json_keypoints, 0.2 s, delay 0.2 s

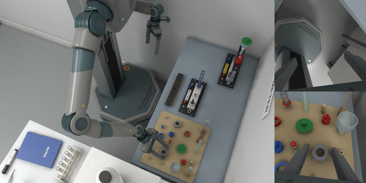R 533 -485 788, 65 1 -76, 1 -100 0, 62. L 200 116 837, 3 -39 -92, 71 -64 29, 128. Base. Camera 635 -850 2309, -24 38 -89, 91 41 -6
{"right": {"points": [455.8, -485.8, 879.4, 533.0, -444.0, 788.0, 533.6, -525.7, 787.7]}, "left": {"points": [195.9, 162.2, 947.8, 251.9, 68.3, 858.8, 147.3, 163.6, 815.4]}, "base": [0.0, 0.0, 0.000]}

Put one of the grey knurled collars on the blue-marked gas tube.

{"right": {"points": [455.8, -485.3, 879.0, 533.2, -467.9, 787.5, 533.5, -500.9, 787.4]}, "left": {"points": [195.8, 162.4, 947.7, 251.8, 68.4, 858.8, 147.2, 163.6, 815.4]}}
